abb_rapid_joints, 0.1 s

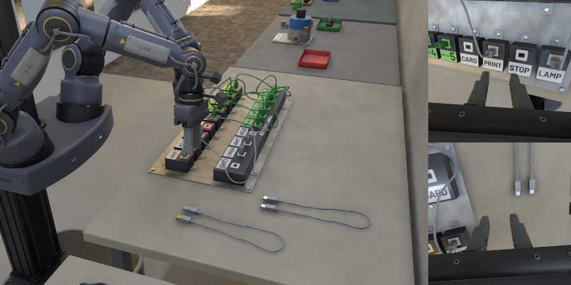R joints -27 49 -7 72 -24 69 38, 559 -66 161, 6 -16 -99, -10 -98 15, 30. L joints -15 40 10 89 -41 77 41, 479 132 163, -5 31 -95, -4 -95 -31, 30. Torso joints 524. Base. Camera 933 -990 754, -28 82 -50, 95 32 0
T_ROB_R: MoveAbsJ [-26.9,49.4,-7.2,71.5,-24.5,69.0,37.5], vmax, fine, tool0;
T_ROB_R: g_MoveTo 29.9;
T_ROB_L: MoveAbsJ [-15.3,40.2,9.7,88.6,-40.5,77.2,41.2], vmax, fine, tool0;
T_ROB_L: g_MoveTo 29.9;
Set_torso [524.2];
Set_base [0.0,0.0,0.0];

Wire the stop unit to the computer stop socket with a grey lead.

T_ROB_R: MoveAbsJ [-16.8,51.4,-2.7,62.7,-14.6,86.1,26.2], vmax, fine, tool0;
T_ROB_L: MoveAbsJ [-12.3,50.6,16.2,70.4,-27.0,90.2,32.8], vmax, fine, tool0;
Set_torso [523.0];
